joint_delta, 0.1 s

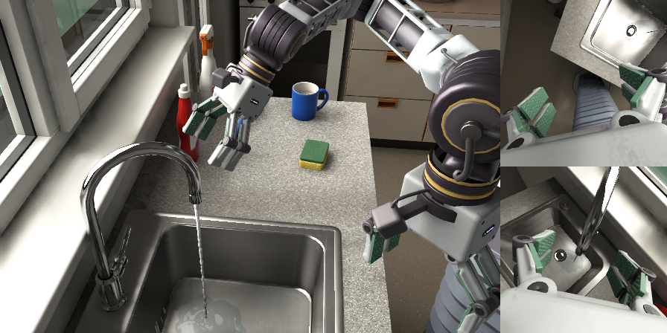R joints 54 110 -39 128 88 -64 38, 494 -482 485, 60 -9 -79, -16 -99 -2, 98. L joints 123 17 -95 85 121 -97 69, 508 -30 561, 0 0 -100, 0 -100 0, 112. Torso joints 409. Camera 880 133 1008, -49 -62 -62, -79 62 0

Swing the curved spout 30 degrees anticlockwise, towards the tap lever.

R531531523513555469483514 L499499500498499500499500
